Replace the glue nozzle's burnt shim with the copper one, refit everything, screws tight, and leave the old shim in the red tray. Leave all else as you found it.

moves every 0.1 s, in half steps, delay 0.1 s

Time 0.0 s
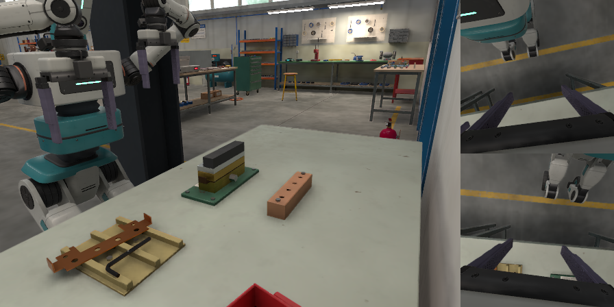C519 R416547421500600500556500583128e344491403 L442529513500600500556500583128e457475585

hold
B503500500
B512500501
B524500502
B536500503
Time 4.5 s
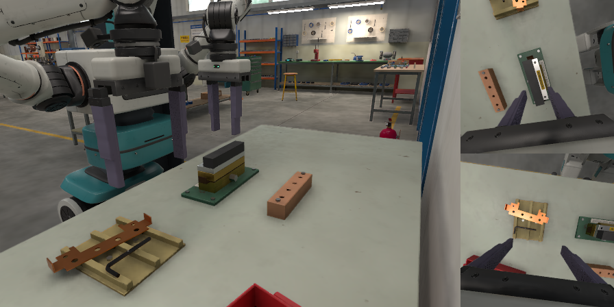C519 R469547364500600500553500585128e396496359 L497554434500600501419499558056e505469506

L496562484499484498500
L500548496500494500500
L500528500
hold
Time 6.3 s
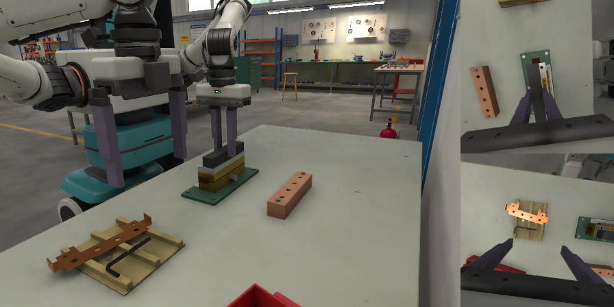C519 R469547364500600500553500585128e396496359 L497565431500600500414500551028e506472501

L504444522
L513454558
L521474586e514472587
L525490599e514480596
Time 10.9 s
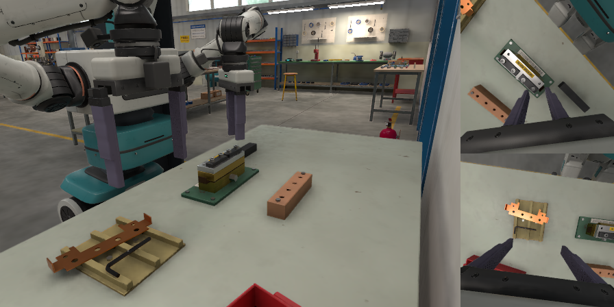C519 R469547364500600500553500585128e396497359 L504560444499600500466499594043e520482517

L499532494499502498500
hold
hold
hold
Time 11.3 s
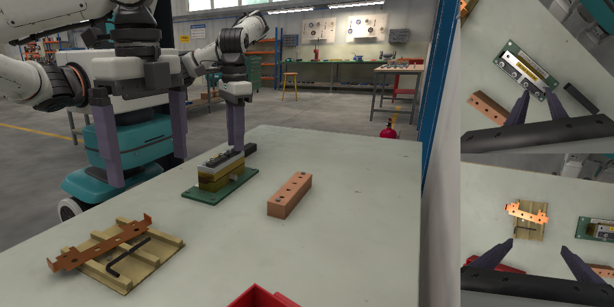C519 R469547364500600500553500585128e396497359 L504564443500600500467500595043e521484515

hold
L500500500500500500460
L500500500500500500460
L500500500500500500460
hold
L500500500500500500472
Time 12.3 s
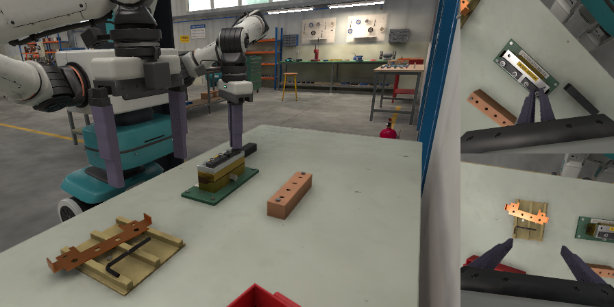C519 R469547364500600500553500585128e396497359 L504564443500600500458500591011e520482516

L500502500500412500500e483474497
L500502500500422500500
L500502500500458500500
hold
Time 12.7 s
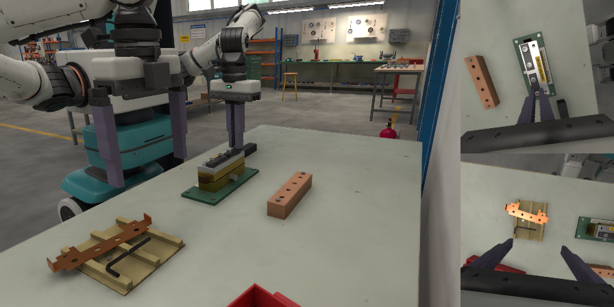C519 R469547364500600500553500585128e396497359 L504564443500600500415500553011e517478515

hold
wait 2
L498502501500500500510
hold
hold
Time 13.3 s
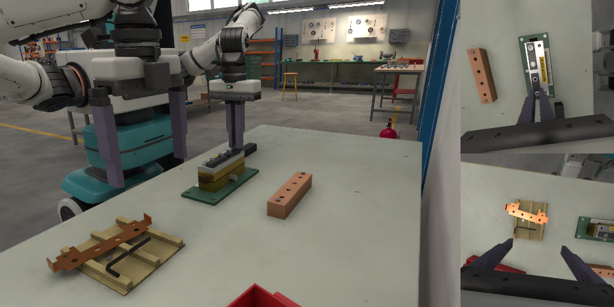C519 R469547364500600500553500585128e396497359 L504564443500600500414501551011e517478515

hold
hold
L502500499500502500500
L495500489
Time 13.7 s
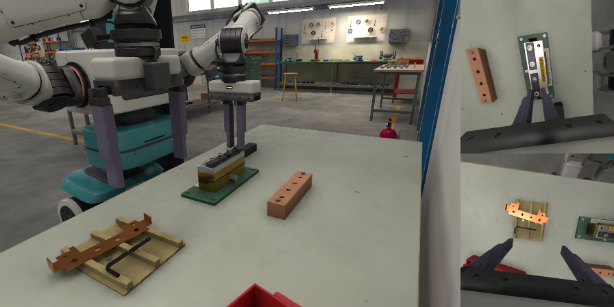C519 R469547364500600500553500585128e396497359 L504564443500600500414500551021e517478515

L478500460
L469500446500514500500
L479500466500550500500
L496498491500580500500e510518493
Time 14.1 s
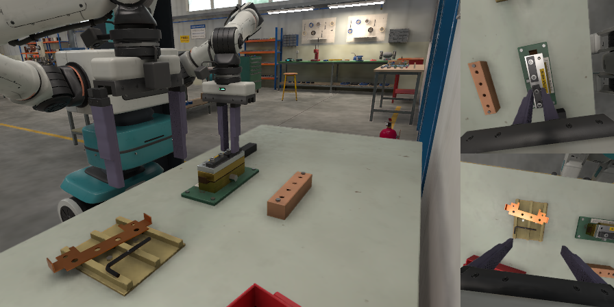C519 R469547363500600500553500585128e396497359 L499564435500600500424500566021e516481507

L503500501498590501500e513518503
L500500500498576501500
L500500500500540500500
L500500500500512500500
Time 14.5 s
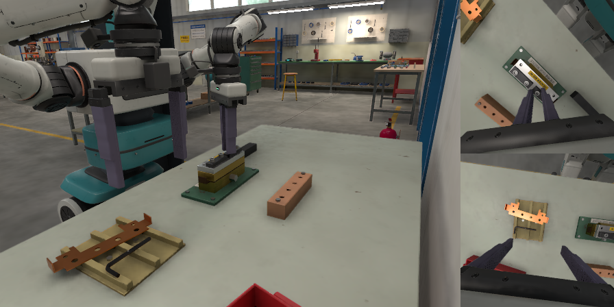C519 R469547364500600500553500585128e396497359 L499564435500600500467500594021e518484507

hold
hold
L500500500500500500479
hold
hold
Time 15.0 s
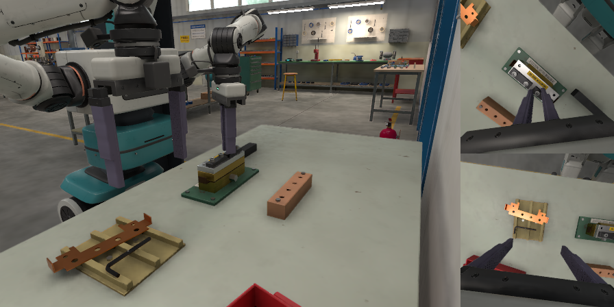C519 R469547364500600500553500585128e396497359 L499564435500600500468500595013e518484507

hold
hold
hold
L500500500500484500500
L500500500500450500500
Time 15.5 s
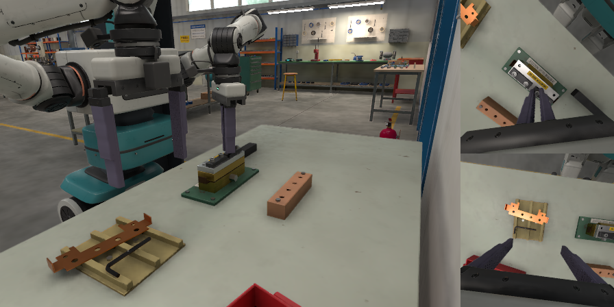C519 R469547364500600500553500585128e396497359 L499564435500600500464500593012e518484507

L500500500500420500500
L500500500500410500500
L500500500500422500500e483476497
L500500500500458500500
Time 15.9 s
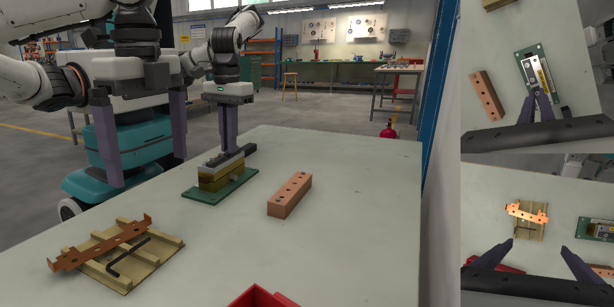C519 R469547364500600500553500585128e396497359 L499564435500600499417500556012e515479507

hold
hold
L500500500500500500510
L500500500500500500509
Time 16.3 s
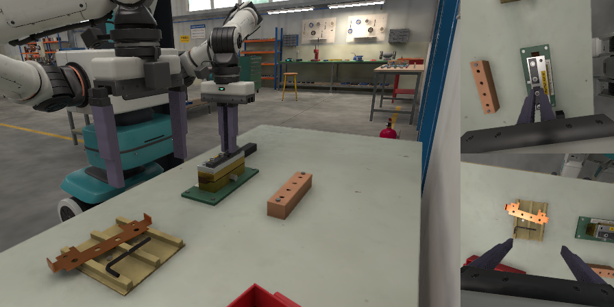C519 R469547364500600500553500585128e396497359 L499564435500600499414500551011e515479507

hold
hold
L499502498
L485500474
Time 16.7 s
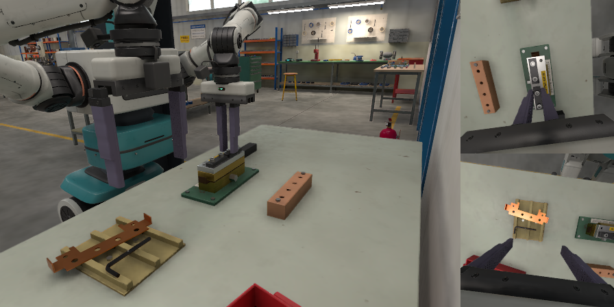C519 R469547364500600500553500585128e396497359 L499564435500600499414500551020e515479507

L467500447500502500500
L471500454502532499500
L488500481500568500500
L501500497498586501500
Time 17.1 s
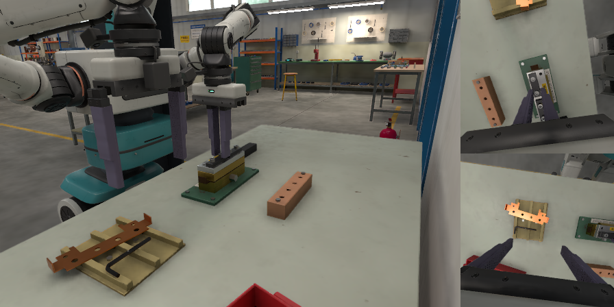C519 R469547363500600500553500585128e396497359 L494564427500600500430500572020e512482499

L501500502500588500500e512518501
L500500500500560500500
L500500500500522500500
L500500500500504500500
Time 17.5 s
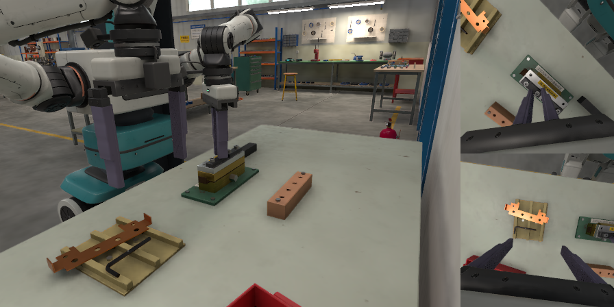C519 R469547364500600500553500585128e396497359 L494564427500600500467500595020e514485499

hold
L500500500500498500480
hold
L500500500500500500500
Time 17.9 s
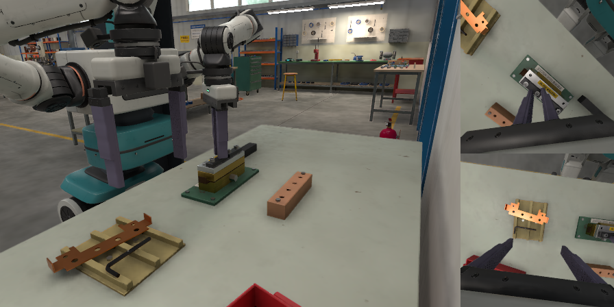C519 R469547364500600500553500585128e396497359 L494564427500600500467500594020e514485499

hold
L500500500500498500500
L500500500500470500500
L500500500500432500500
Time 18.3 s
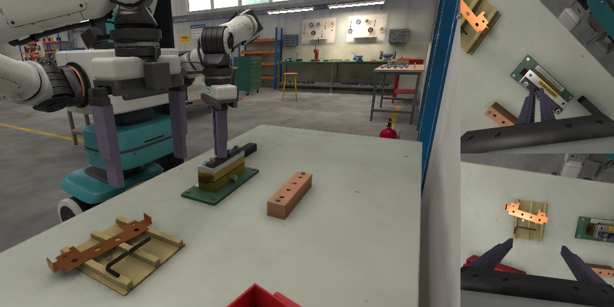C519 R469547364500600500553500585128e396497359 L494564427500600500459500591012e514485499

L500500500500412500500
L500500500500410500500e482474500
L500500500500440500500
L500500500500478500500
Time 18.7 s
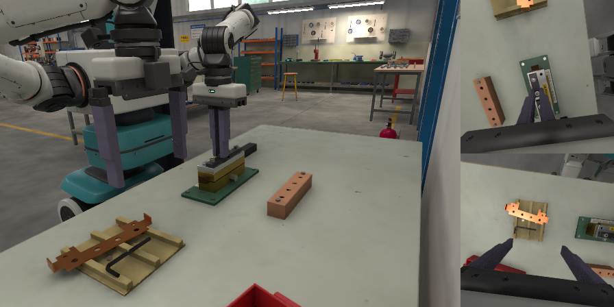C519 R469547364500600500553500585128e396497359 L494564427500600500415500553012e511480499

L500500500500496500500
hold
L500500500500500500510
L500500500500500500509
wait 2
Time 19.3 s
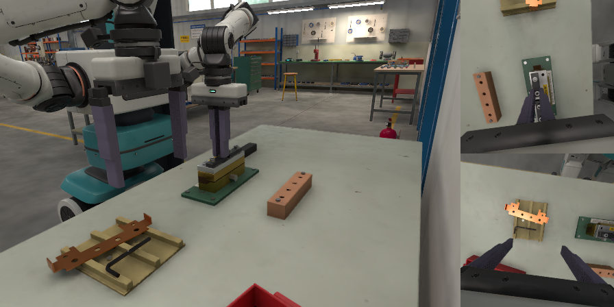C519 R469547364500600500553500585128e396497359 L494564427500600500414500551017e511480499

L499500498
L485500474
L467500447500502500500
L471500454500532500500
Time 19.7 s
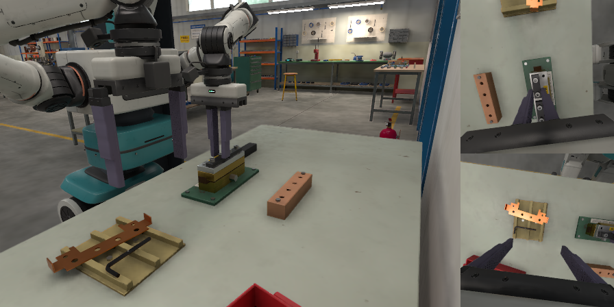C519 R469547364500600500553500585128e396497359 L492564423500600500414500551021e508482493

L488500481500568500500
L499500498500586500500
L501500502500592500500e512514501
L500500500500592500500
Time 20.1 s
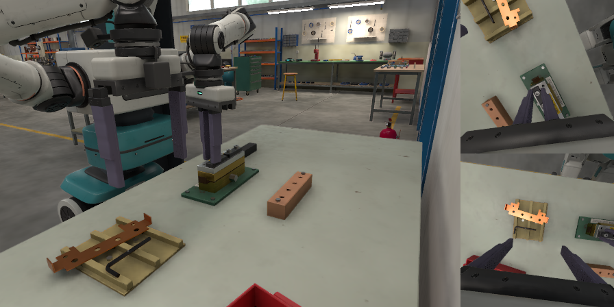C519 R469547364500600500553500585128e396496359 L489564419500600500451500587021e509486491

L500500500500588500500
L503500501500560500500
hold
L500500500500504500500
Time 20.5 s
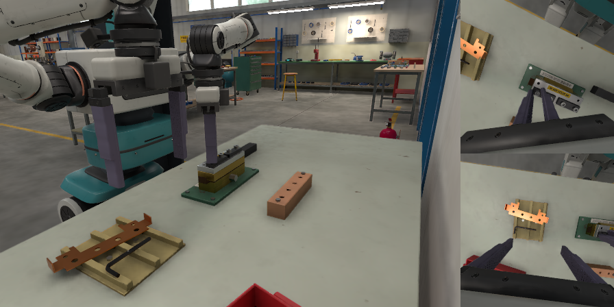C519 R469547364500600500553500585128e396496359 L490564419500600500502500600021e511489491

hold
L500500500500500500480
hold
hold
hold
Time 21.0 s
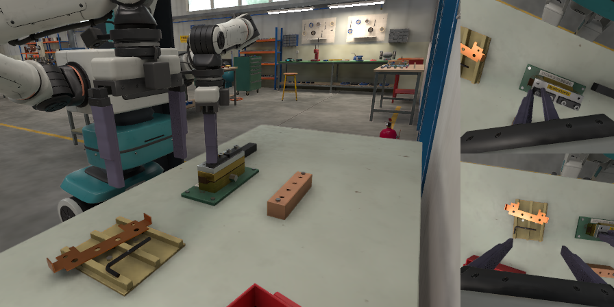C519 R469547364500600500553500585128e396496359 L490564419500600500502500600013e511489491

L500500500
hold
L500500500500496500500
L500500500500468500500
L500500500500432500500
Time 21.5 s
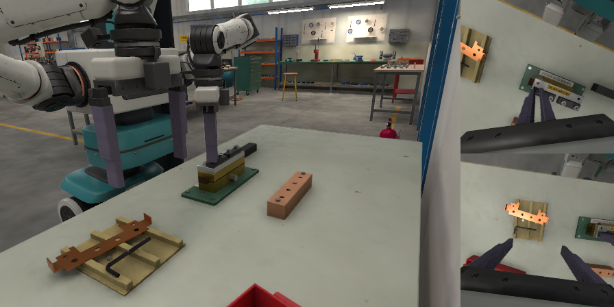C519 R469547364500600500553500585128e396496359 L490564419500600500492500600012e510488491

L500500500500412500500e487478502
L500502500500412500500
L500502500500440500500
hold
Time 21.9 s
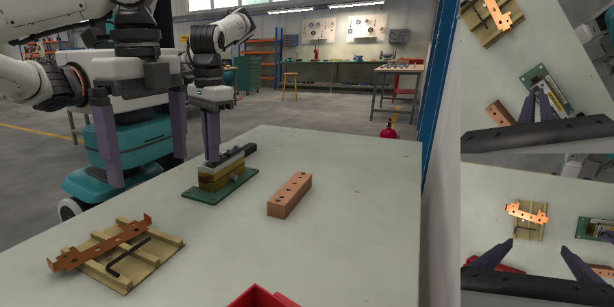C519 R469547364500600500553500585128e396496359 L490564419500600500438500579011e508484491

L500502500500496500500
hold
L500502500500500500519
hold
hold
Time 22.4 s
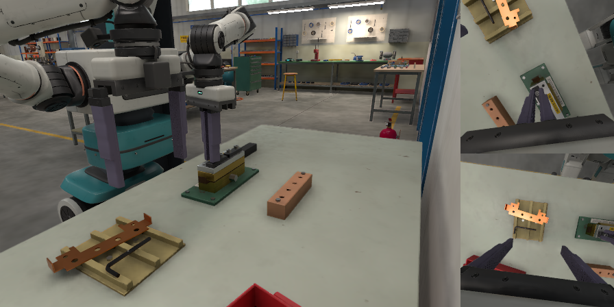C519 R469547364500600500553500585128e396496359 L490564419500600500437500577014e508484491

hold
L497500499
R496502502500512500500 L483498493
R491504504500528500500 L469498487
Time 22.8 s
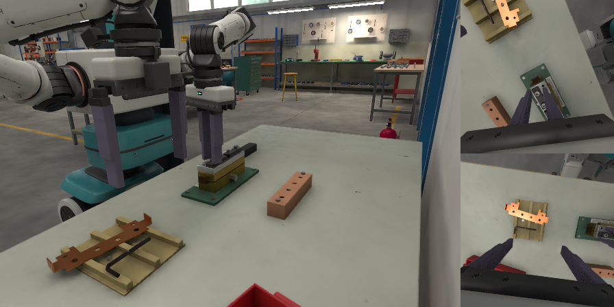C519 R469547364500600500556500583128e396497359 L488564418500600500437500578030e507484490

R488506504500536500500 L488500513
R490506503500536500500 L526500552
R491504504500536500500 L547500577
R490504507500536500500 L549502594e540484581
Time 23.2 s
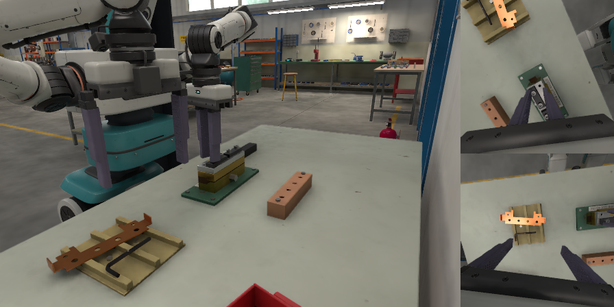C519 R467549364500600500577500564128e393497358 L491564426500600499437501577030e512483498

R489502505500536500500 L545500589e534486581
R488504504500536500500 L544500592
R489504505500536500500 L547498586
R489504505500536500500 L543502590
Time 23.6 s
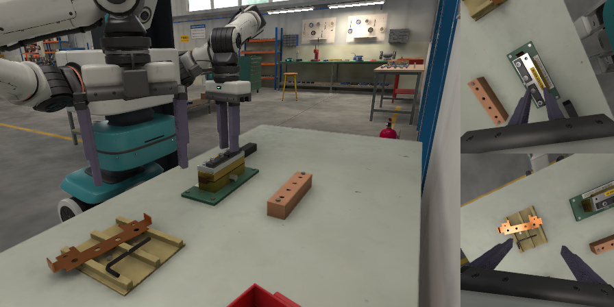C519 R464550365500600500592500540128e391498358 L502564444500600499437501578030e519481516

R489504505500536500500e489496501 L542500539
R489506505500536500500e487494502 L529504495
R488506504500536500500 L504500446
R489508501500536500500 L472500427
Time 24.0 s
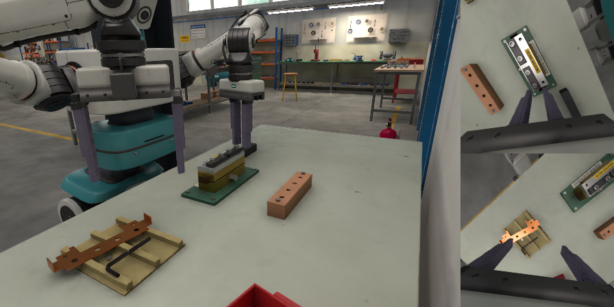C519 R462551366500600500599500513128e388497358 L508564444500600500437500578030e521483517

R490506503500536500500 L454500422e468498418
R490506503500536500500 L455498411
R491508500500536500500 L454500413
R490506503500536500500 L457498410
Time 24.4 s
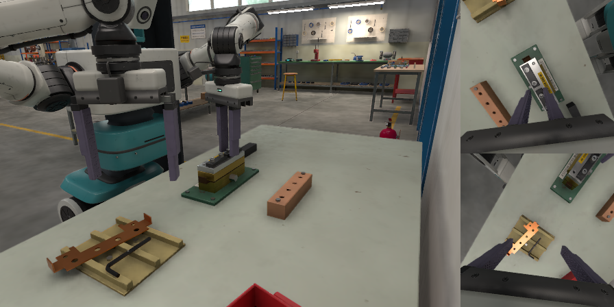C519 R459552367500600499599500485128e386498358 L497564427500600501437499578030e513484498

R491506504502536499500 L454502418
R491506504502536499500 L458498411
R489506501500536500500 L459502462
R490506503500534500500 L471500505
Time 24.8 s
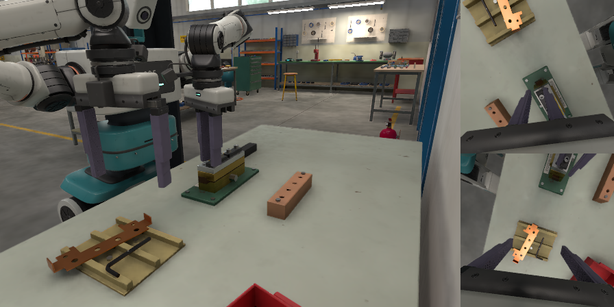C519 R457553368500600500591499458128e384499358 L487564413500600502437498578030e504487485

R495504503501522502500 L498500550e524472548
R496500502501508502500 L529498572e539472570
L546500580
L544502588
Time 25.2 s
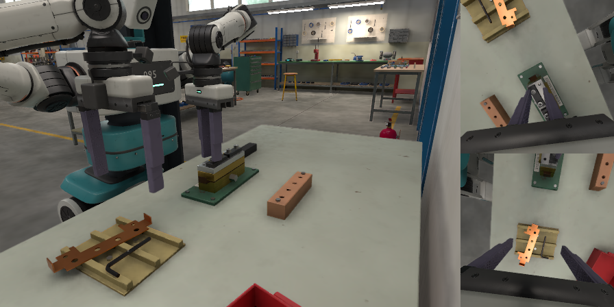C519 R456554368500600500586501449128e383500358 L492564426500600499437501577030e512482498

L545498585
L546500593
L546500587
L543502590e521498579
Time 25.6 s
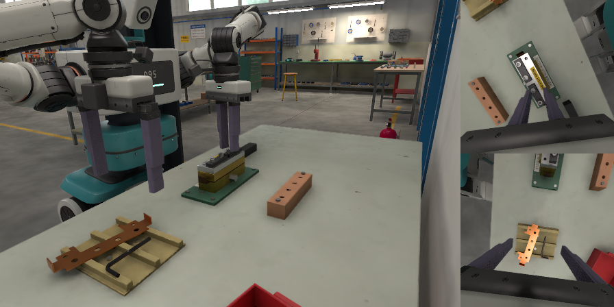C519 R456554368500600500586500449128e383500358 L501564444500600498437501578030e520481517

L542498539
L529502495
R500500500 L504500446
L472502427
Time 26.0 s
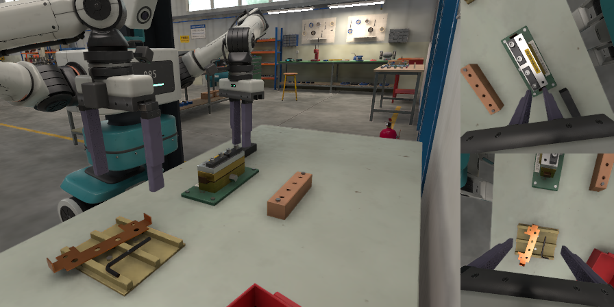C519 R456554368500600500586500449128e383499358 L507564444500600500437500578030e520483517

L454500422
L457498410
L455500415e459502422
L457498410
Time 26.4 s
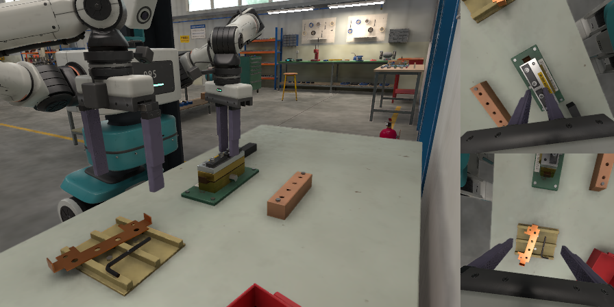C519 R456554368500600500586500449128e383499358 L497564427500600501437499578030e513484498

L454502418
L460498411
L459502462
L471500505
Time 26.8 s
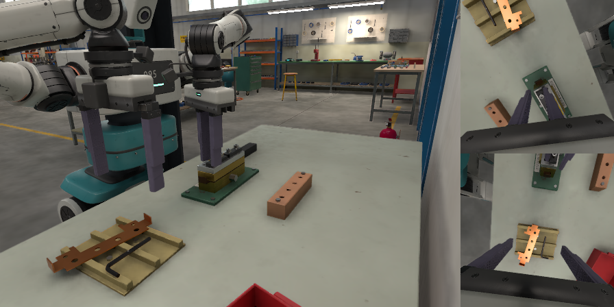C519 R456554368500600500586500449128e383499358 L487564413500600502437498578030e504487485

L497500553
L529498572
L547500577e545480576
L545502589
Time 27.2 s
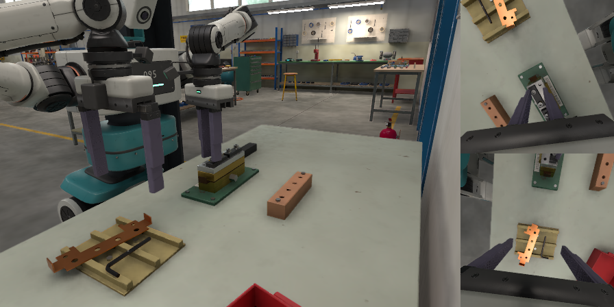C519 R457554368500600500586501449128e383499358 L491564426500600499437501578030e512482498

L546498587
L544502592
L547502586
L544504592e521500577
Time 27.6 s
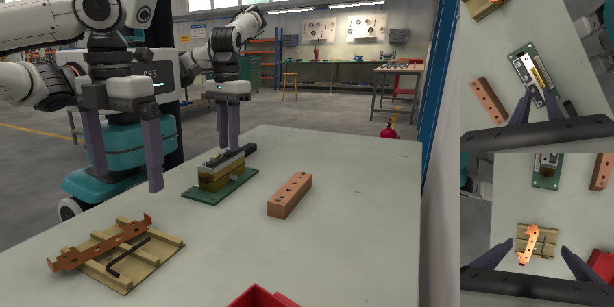C519 R456554368500600500586501449128e383499358 L501564444500600498437501578030e520481517

L531498558
L506502535
hold
hold
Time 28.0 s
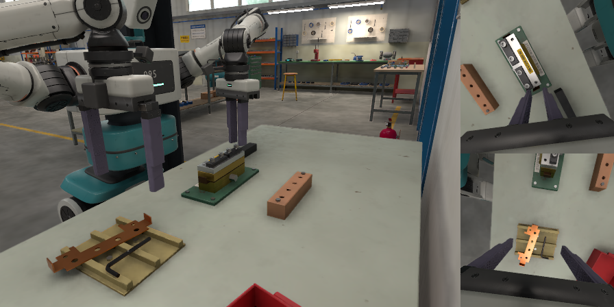C519 R456554368500600500586500449128e383499358 L505564452500600499437500578030e521481524

hold
hold
L507500492
L513500482
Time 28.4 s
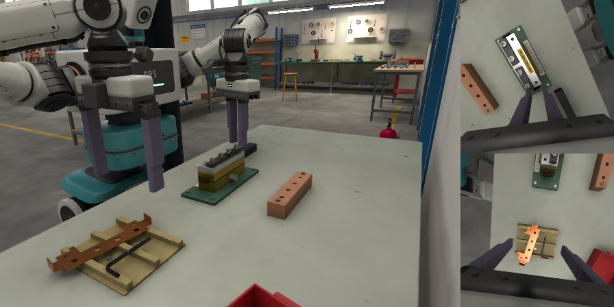C519 R456554368500600500586500449128e383499358 L506564451500600500437500578030e521481523

L498500465
L475500450
L460500433
L451502419
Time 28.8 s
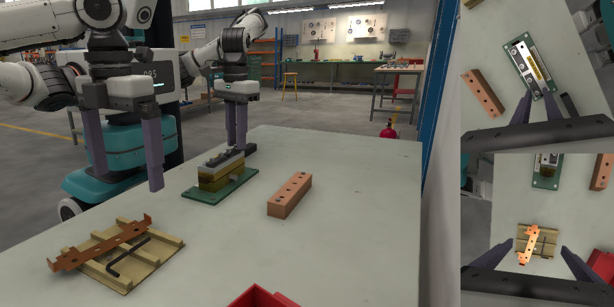C519 R456554368500600500586500449128e383499358 L502564440500600500437500578030e519482512

L448502414e462502414
L450500418e455502419
L457500432
L468500449498508501500
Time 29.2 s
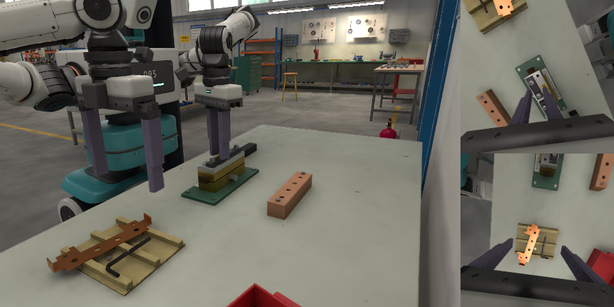C519 R456554368500600500586500449128e383499358 L491564422500600501437499578030e510484494

L484500472498546501500
L496500493497586499500
L502500499497604499500
L503500501500608500500e512520501
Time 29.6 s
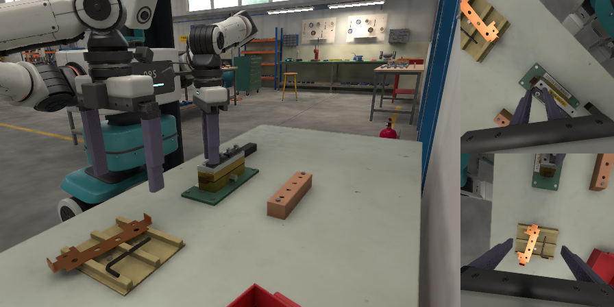C519 R456554368500600500586500449128e383499358 L489564419500600500487500599030e510488491

L500500500500608500500
L500500500500602500500
L500502500500564500500
hold
